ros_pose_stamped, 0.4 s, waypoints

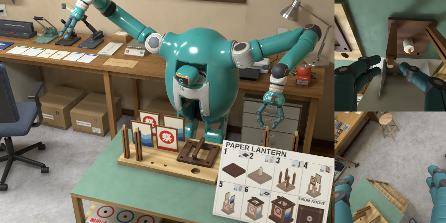R 405 -522 525, 59 -29 -75, -68 -68 -28, 126, tips 0 -75 146, 12 74 147, -12 74 147. L 330 443 218, 41 -5 -91, -1 100 -6, 33, tips 0 25 145, 12 -24 147, -12 -24 147. Base. Camera 1924 715 1221, -78 -37 -51, -41 91 -3
right_pose: {position: {x: 0.4047, y: -0.5223, z: 0.5253}, orientation: {x: 0.844, y: -0.402, z: 0.354, w: 0.004}}
right_gripper: {position: 0.1261}
right_thumb: {thumb_x: 0.0000, thumb_y: -0.0749, thumb_z: 0.1456}
right_index: {index_x: 0.0115, index_y: 0.0737, index_z: 0.1467}
right_middle: {middle_x: -0.0115, middle_y: 0.0736, middle_z: 0.1467}
left_pose: {position: {x: 0.3300, y: 0.4428, z: 0.2175}, orientation: {x: -0.012, y: 0.978, z: -0.027, w: 0.208}}
left_gripper: {position: 0.0326}
left_thumb: {thumb_x: 0.0000, thumb_y: 0.0253, thumb_z: 0.1451}
left_index: {index_x: 0.0115, index_y: -0.0244, index_z: 0.1467}
left_middle: {middle_x: -0.0115, middle_y: -0.0244, middle_z: 0.1466}
base: {forward: 0.0000, left: 0.0000, turn_left: 0.000}

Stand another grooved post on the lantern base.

right_pose: {position: {x: 0.4048, y: -0.5223, z: 0.5252}, orientation: {x: 0.845, y: -0.402, z: 0.353, w: 0.004}}
left_pose: {position: {x: 0.3579, y: 0.4027, z: 0.2534}, orientation: {x: 0.062, y: 0.981, z: -0.018, w: 0.183}}
left_gripper: {position: 0.0328}
left_thumb: {thumb_x: 0.0000, thumb_y: 0.0248, thumb_z: 0.1450}
left_index: {index_x: 0.0115, index_y: -0.0243, index_z: 0.1466}
left_middle: {middle_x: -0.0115, middle_y: -0.0248, middle_z: 0.1465}
base: {forward: 0.0000, left: 0.0002, turn_left: 0.000}
